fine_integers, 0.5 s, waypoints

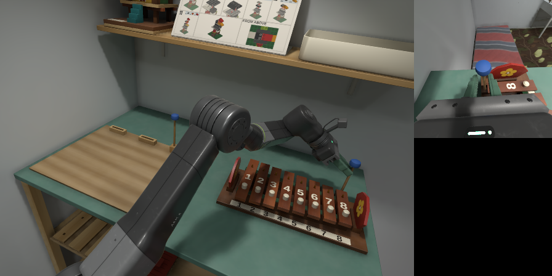R 697 -452 149, 4 -81 -58, -100 -5 0, 23. Base. Camera -81 -255 606, 80 30 -51, 40 -91 9
69683,-45226,14944,17007,-16153,8733,2283,0,0,0

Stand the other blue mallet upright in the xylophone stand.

67609,-32238,18499,17674,-15739,8942,2283,2,-1,0
